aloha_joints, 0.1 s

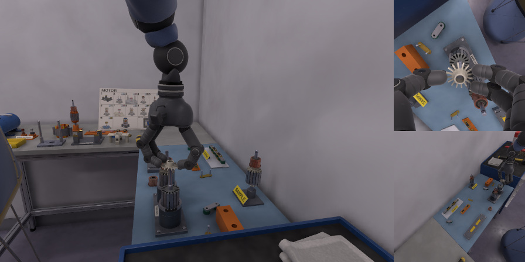R joints 137 45 -123 134 -70 25 42, 554 -231 178, 0 0 -100, -66 75 0, 37, tips 0 -31 158, 15 28 160, -15 29 160. Torso joints 596. Base. Camera 373 -699 417, 46 84 -28, 88 -47 4
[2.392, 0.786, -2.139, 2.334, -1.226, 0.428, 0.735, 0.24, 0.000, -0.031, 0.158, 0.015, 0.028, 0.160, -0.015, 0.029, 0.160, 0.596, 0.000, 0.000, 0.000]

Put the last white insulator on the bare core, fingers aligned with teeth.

[2.360, 0.787, -2.153, 2.343, -1.210, 0.385, 0.742, 0.13, 0.000, -0.024, 0.156, 0.015, 0.023, 0.158, -0.015, 0.023, 0.158, 0.596, 0.000, 0.000, 0.000]
